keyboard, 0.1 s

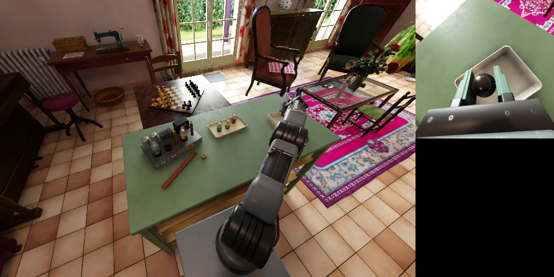R 478 548 770, 19 64 75, 97 0 -25, 32. Base. Camera 652, 0 72 69, 100 0 0

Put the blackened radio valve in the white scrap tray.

> f11 x32
